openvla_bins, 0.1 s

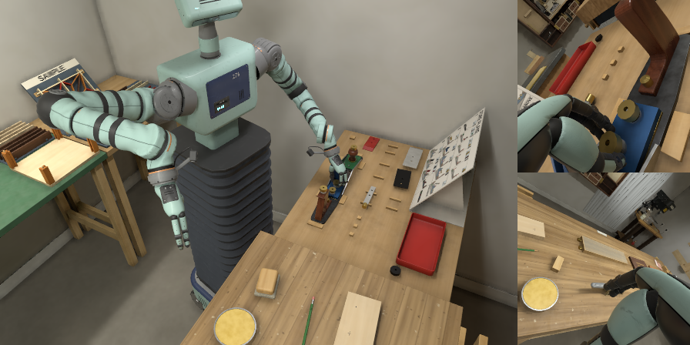R -178 128 900, 5 77 63, 29 60 -75, 81, tips 13 -10 103, 18 89 104, 3 90 105. L 313 40 1569, 4 78 63, -60 -49 64, 24, tips 13 -19 104, 21 -55 106, 5 -55 105. Base. Camera 1081, -5 -77 -63

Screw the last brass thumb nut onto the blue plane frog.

128 128 128 128 128 128 255 128 128 128 128 128 128 128 128 128 128 127 129 127 98 102 69 127 125 128 127 135 128 128 132 128 128 128 128
